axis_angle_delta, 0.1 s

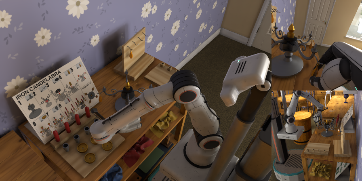R 442 117 78, 26 -41 -88, -35 -89 31, 6, tips 22 47 177, 22 85 178, 9 64 90, -14 60 80, -31 60 73. Base. Camera -103 727 1154, 44 -53 -72, -76 -65 1

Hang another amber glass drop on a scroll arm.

position: 0.0 0.0 0.0; gripper: 0.7; thumb: 0.0 0.0 0.0; index: 0.0 0.2 0.0; middle: 0.0 0.0 0.0; ring: 0.0 0.0 0.0; little: 0.1 -0.1 0.0
